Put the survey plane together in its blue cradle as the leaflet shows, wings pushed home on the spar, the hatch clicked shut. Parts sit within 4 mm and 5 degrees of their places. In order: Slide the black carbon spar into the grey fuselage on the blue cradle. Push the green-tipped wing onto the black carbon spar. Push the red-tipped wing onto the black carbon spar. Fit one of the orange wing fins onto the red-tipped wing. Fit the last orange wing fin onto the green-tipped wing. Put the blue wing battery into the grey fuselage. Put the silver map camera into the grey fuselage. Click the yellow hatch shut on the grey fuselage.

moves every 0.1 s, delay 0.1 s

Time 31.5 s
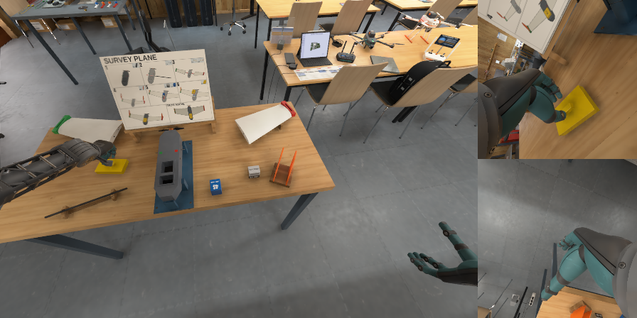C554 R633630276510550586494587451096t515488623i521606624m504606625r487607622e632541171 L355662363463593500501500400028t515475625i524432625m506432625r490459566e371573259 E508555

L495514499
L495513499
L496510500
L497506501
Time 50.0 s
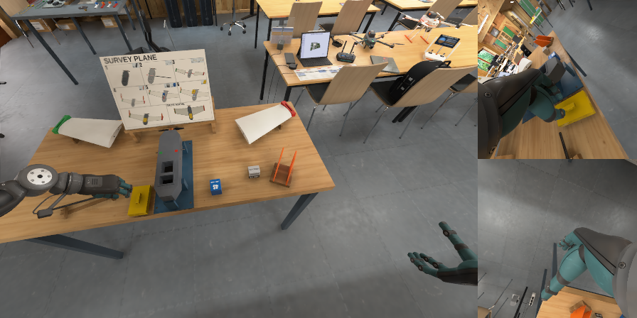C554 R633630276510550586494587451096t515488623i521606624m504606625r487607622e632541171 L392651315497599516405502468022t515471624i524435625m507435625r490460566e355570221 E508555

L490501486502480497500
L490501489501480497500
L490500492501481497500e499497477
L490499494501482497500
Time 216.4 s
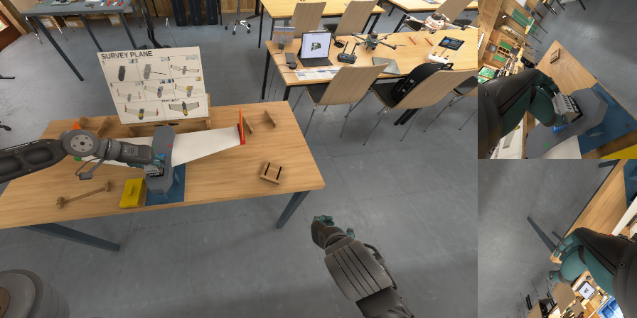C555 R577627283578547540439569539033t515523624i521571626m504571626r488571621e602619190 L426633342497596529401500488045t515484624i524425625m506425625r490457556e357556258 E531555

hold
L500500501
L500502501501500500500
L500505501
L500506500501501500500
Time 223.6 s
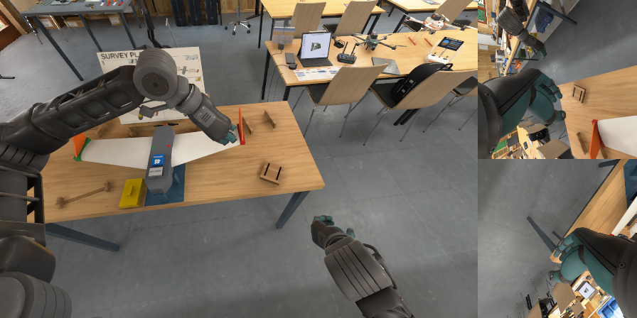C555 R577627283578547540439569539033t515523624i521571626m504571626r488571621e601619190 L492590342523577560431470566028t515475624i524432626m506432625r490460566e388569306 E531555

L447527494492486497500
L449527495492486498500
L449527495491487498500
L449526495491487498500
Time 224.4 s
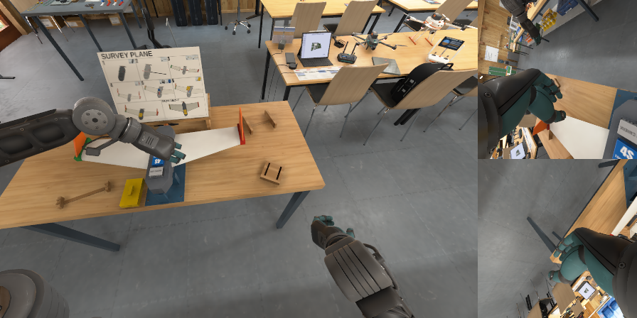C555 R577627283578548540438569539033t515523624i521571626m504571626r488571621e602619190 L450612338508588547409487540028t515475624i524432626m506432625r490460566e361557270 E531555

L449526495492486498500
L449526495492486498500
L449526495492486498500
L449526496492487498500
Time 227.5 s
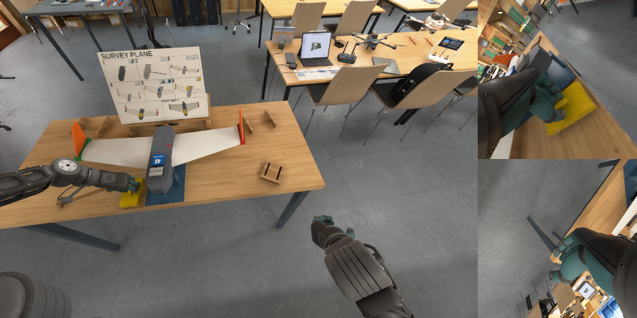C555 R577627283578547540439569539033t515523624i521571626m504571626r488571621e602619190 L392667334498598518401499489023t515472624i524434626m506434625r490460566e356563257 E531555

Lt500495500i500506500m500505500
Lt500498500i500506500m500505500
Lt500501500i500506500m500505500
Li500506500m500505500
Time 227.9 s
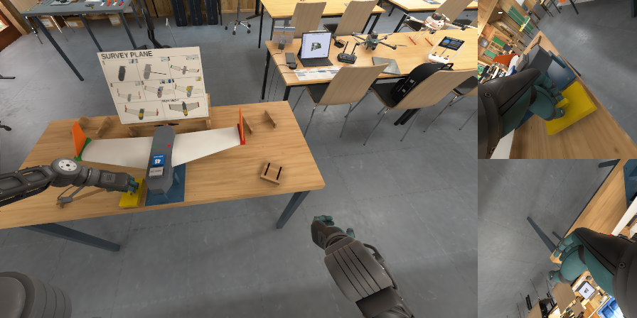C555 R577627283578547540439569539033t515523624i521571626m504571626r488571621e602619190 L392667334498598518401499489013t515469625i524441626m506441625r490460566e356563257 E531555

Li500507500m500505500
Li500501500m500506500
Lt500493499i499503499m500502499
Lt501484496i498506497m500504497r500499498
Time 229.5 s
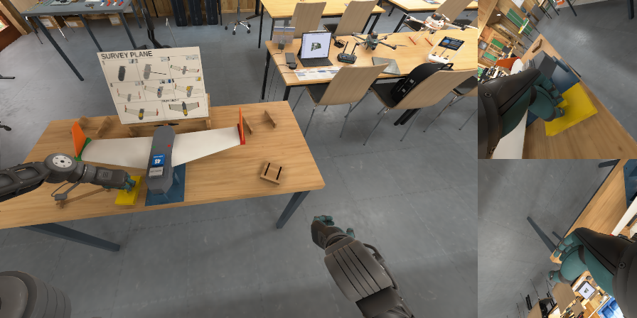C555 R577627283578547540439569539033t515523624i521571626m504571626r488571621e602619190 L393659333497598519400499493008t514469624i523446626m506445625r490458557e356561255 E531555

L513455490501517504500
L514454489501519504500
L514454489501519504500
L515457490501519504500
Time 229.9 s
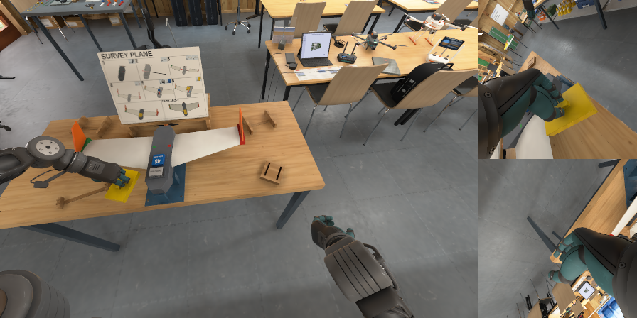C555 R577627283578547540439569539033t515523624i521571626m504571626r488571621e602619190 L398641329497598521402493516008t514469624i523446626m506445625r490457556e356555249 E531555

L516462492501519503500
L516473496501517501500
L514483499501514499500
L511491501500510498500
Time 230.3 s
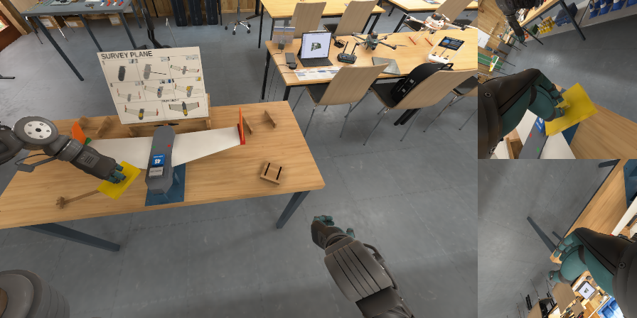C555 R577627283578547540439569539033t515523624i521571626m504571626r488571621e602619190 L404627326499597524409489540008t514469624i523446626m506445625r490457556e356552247 E531555

L511494502500506498500
L517495507500500497500
L524495511500494496500
L524498514499488496500
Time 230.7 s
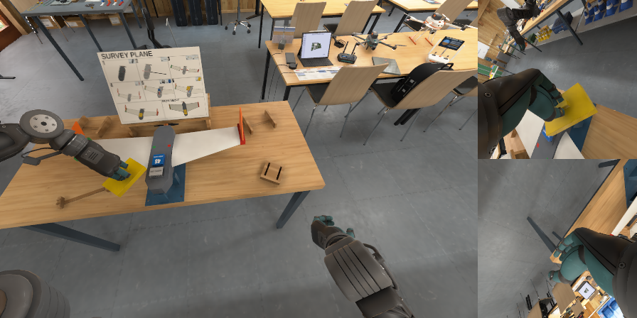C555 R577627283578547540439569539033t515523624i521571626m504571626r488571621e602619190 L410624328504597524411492545008t514469624i523446626m506445625r490457556e356554250 E531555

L520500514499483496500
L517502513498481497500
L516502513498480497500
L516504516498480497500
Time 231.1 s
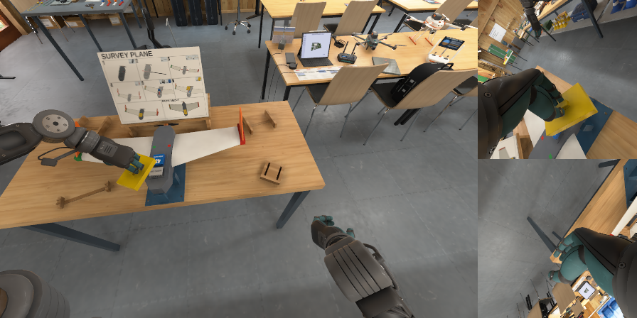C555 R577627283578547540439569539033t515523624i521571626m504571626r488571621e602619190 L418624333503597522403498523008t514469624i523446626m506445625r490457556e357554254 E531555

L515507521499480497500
L512513528499482499500
L507516533498484500500
L504516530498489500500
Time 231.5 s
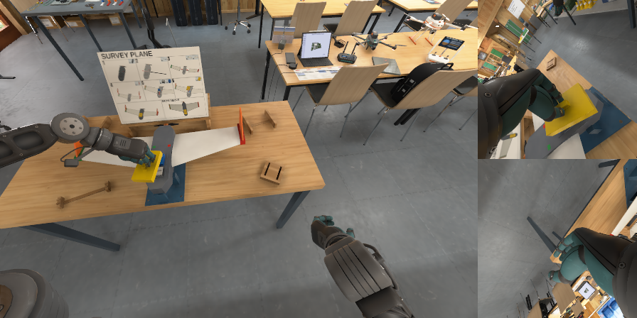C555 R577627283578547540439569539033t515523624i521571626m504571626r488571621e602619190 L424628343500598520400500497008t514469624i523446626m506445625r490457556e358554259 E531555

L501512522499493500500
L500507512
hold
hold
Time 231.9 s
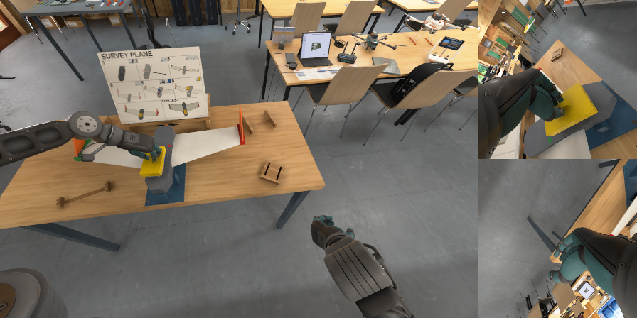C555 R577627283578547540439569539033t515523624i521571626m504571626r488571621e602619190 L424632351498598519401500488008t514469624i523446626m506445625r490457556e360557267 E531555

hold
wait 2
L501502500500499500500
L502503500499498500500
L502505500498497499500
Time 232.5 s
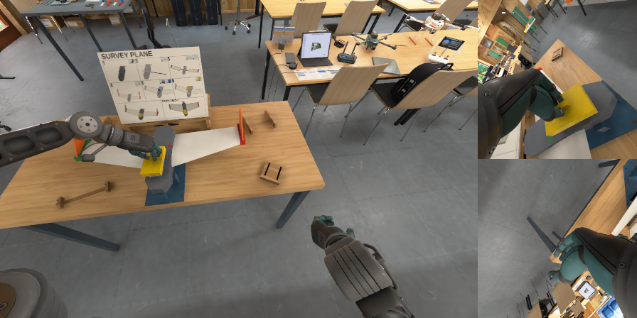C555 R577627283578547540439569539033t515523624i521571626m504571626r488571621e602619190 L425633351498598519401500487008t514469624i523446626m506445625r490457556e360557268 E531555

L502505501498497499500
L502505500498497499500
L502505500
L501506500
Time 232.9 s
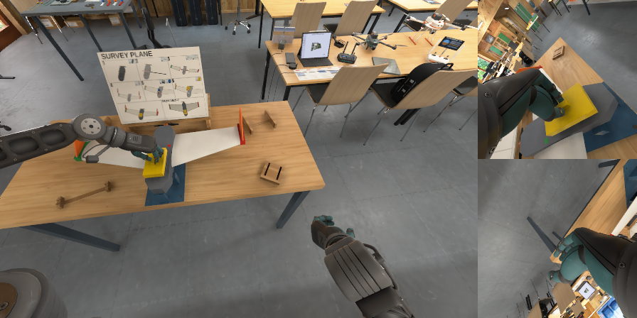C555 R577627283578547540439569539033t515523624i521571626m504571626r488571621e602619190 L426635351499599516401501483008t514469624i523446626m506445625r490457556e360557269 E531555

L500506500
L500506500
L500506500
L500506500
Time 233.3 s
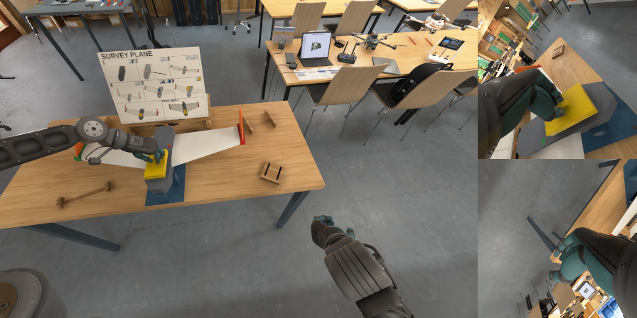C555 R577627283578547540439569539033t515523624i521571626m504571626r488571621e602619190 L426637351499599516401501483008t514469624i523446626m506445625r490457556e360557270 E531555

L500506500
L500506500t504476491m499511495
L500505500
L500500500
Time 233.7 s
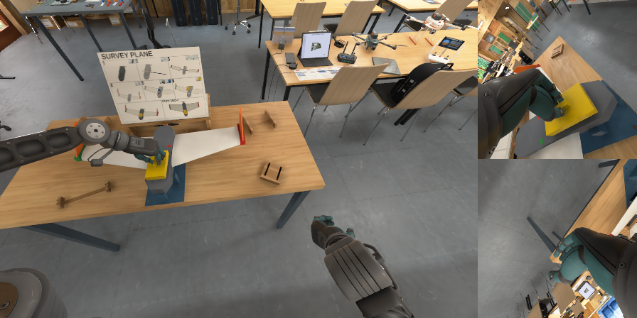C555 R577627283578547540439569539033t515523624i521571626m504571626r488571621e602619190 L426639351499599516401501483008t514469624i523446626m506445625r490457556e361558270 E531555

hold
hold
hold
hold
hold
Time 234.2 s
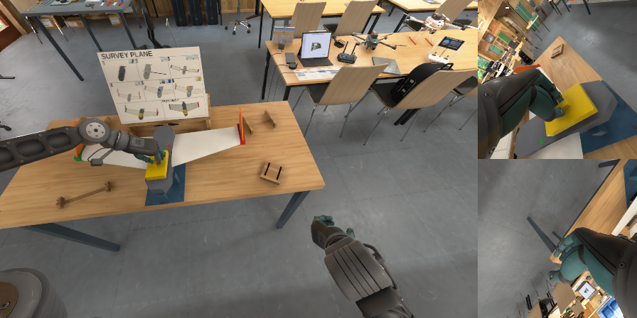C555 R577627283578547540439569539033t515523624i521571626m504571626r488571621e602619190 L426639351499599516401501483008t515469624i523446626m506445625r490457556e361558270 E531555

hold
L500503499
L500506499
L500508499
L500511499
L500514499
L499515499
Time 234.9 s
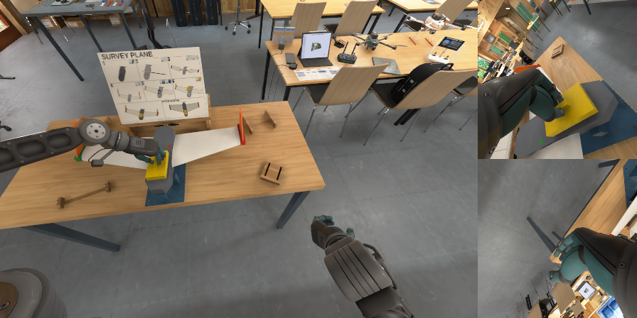C555 R577628283578547540439569539033t515523624i521571626m504571626r488571621e602619190 L426639351499599516401502483008t515469624i523447626m506446625r490457556e361558270 E531555

L499515499
L499516499
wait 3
L499510499
L499505500
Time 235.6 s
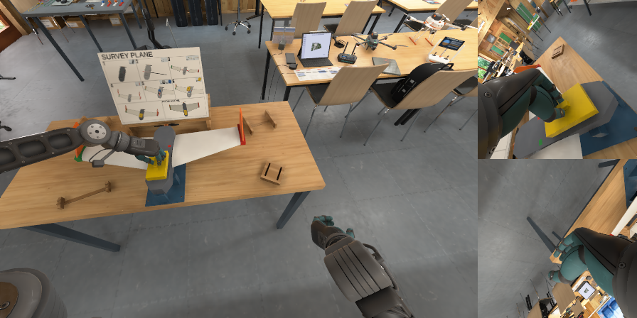C555 R577628283578547540439569539033t515523624i521571626m504571626r488571621e602619190 L426639351500599516401502483008t514471624i523448625m506447625r490457556e361558270 E531555

L500502500500500501500
L501499501
L501499501
hold
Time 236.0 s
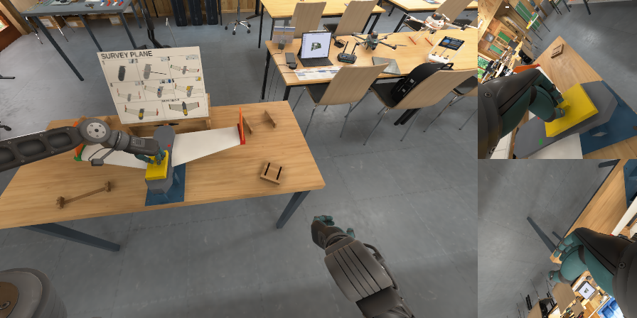C555 R577627283578547540439569539033t515523624i521571626m504571626r488571621e602619190 L426639351498599515401501483009t515470624i523447626m506446625r490457556e361558271 E531555

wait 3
Lt501487497i499506498m500505498
Lt500501500i500501500m500501500
Lt500502500i500498500m500498500
Lt500504500i500496500m500496500
Lt500508499i501483500m500486499r500501502
Li500486500m500487500r500501505
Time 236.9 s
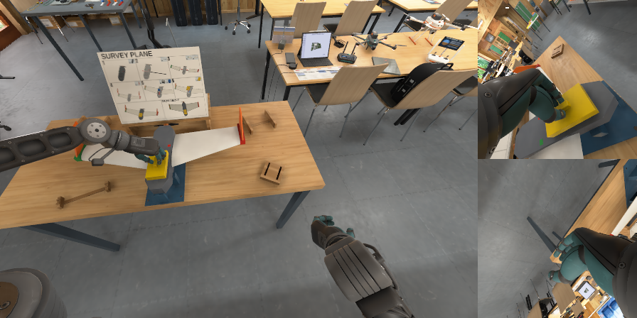C555 R577627283578547540439569539033t515523624i521571626m504571626r488571621e602619190 L426639351499599516401501483014t515474625i523445626m506444625r490457556e361558271 E531555

Lt500502500r500501505
Lt500496500i500498499r500501506
Lr500501505
Lr500501504
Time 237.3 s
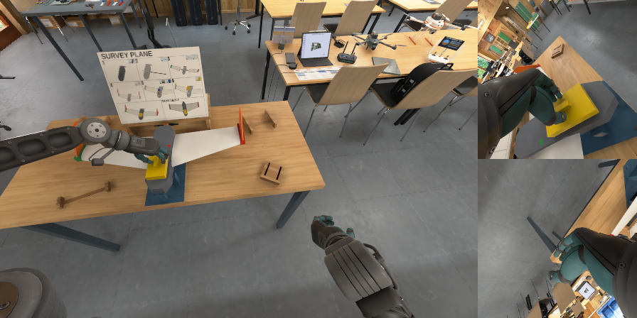C555 R577627283578547540439569539033t515523624i521571626m504571626r488571621e602619190 L426639351499599516401501483031t515478624i523432626m506432625r490459562e361558271 E531555

L500496500
L500488500
L506477501500502501500r500500501
L517467503499505502500
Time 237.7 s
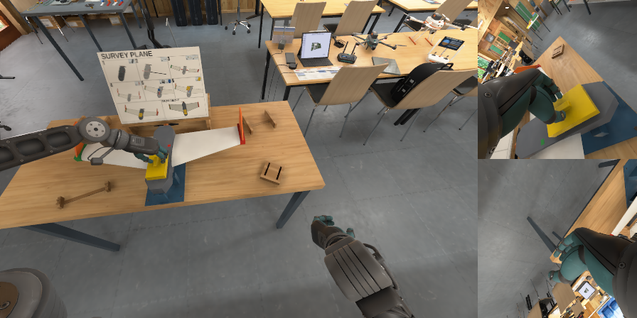C555 R577627283578547540439569539033t515523624i521571626m504571626r488571621e602619190 L426637351499599516401501483028t515475624i524432625m506432625r490460565e361557270 E531555

L526463504498507502500
L529464505498508502500
L524472504498506502500
L516482503499504502500
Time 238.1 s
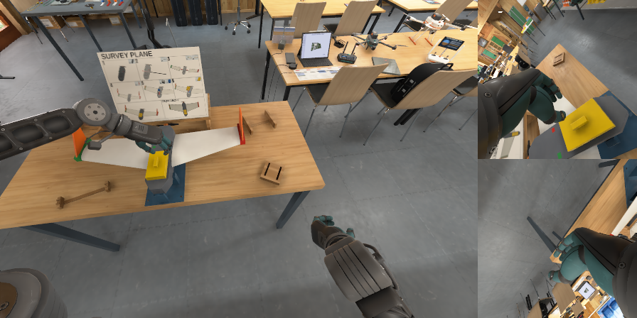C555 R577627283578547540439569539033t515523624i521571626m504571626r488571621e602619190 L435623352497599514400499491028t515475624i524432625m506431625r490460566e362558274 E531555

L514486502499504501500
L518481503499505501500
L521478504499505501500
L518480504499505502500
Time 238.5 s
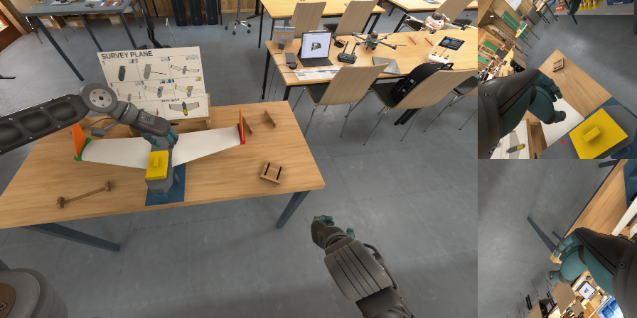C555 R577627283578547540439569539033t515523624i521571626m504571626r488571621e602619190 L442616353496599513400496498028t515475624i524432625m506431625r490460566e365561280 E531555

L515484503499504502500
L514485502499504501500
L518480503499505501500
L526472505499507502500
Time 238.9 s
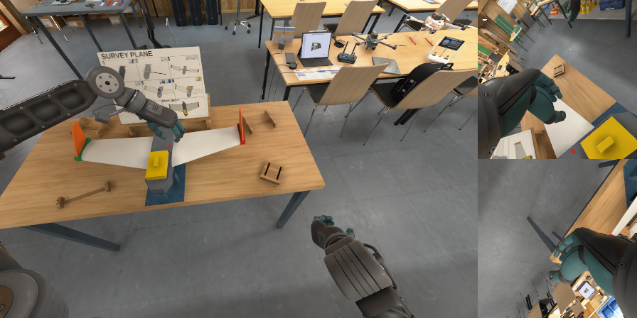C555 R577627283578547540439569539033t515523624i521571626m504571626r488571621e602619190 L449608354495599512400494504028t515475624i524432625m506431625r490460566e369563286 E531555

L528469505499508503500
L523476504499506502500
L513486502499503501500
hold
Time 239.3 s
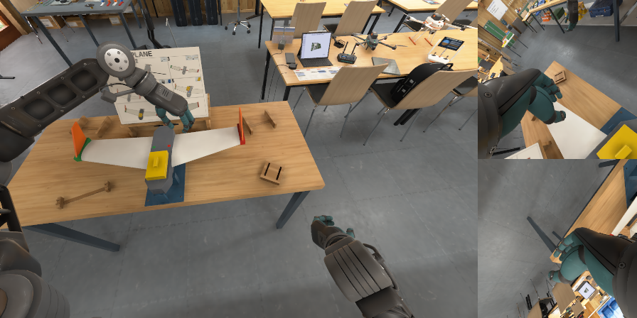C555 R577627283578547540439569539033t515523624i521571626m504571626r488571621e602619190 L459597356493599511401492514028t515475624i524432625m506431625r490460566e377567296 E531555

L501498500500501500500
L500500500
hold
hold
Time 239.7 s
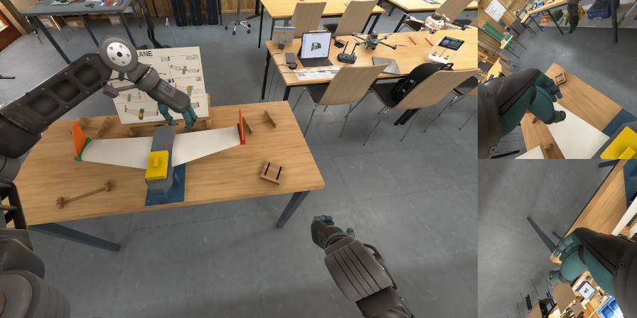C555 R577627283578547540439569539033t515523624i521571626m504571626r488571621e602619190 L460596356493599510402491515028t515475624i524432625m506431625r490460566e378568298 E531555

hold
hold
hold
hold
